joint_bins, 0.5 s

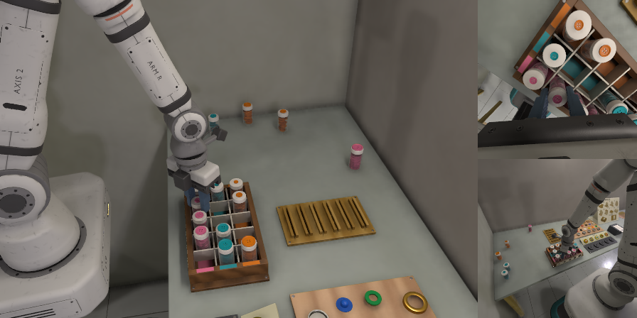R joints -11 18 142 0 19 -30, 376 63 55, 1 0 -100, 65 -76 0, 30. Torso joints 464. Base. Camera 347 -622 704, 14 78 -61, 97 -22 -5

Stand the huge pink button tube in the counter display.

128 129 128 128 127 129 104 128 128 128 128
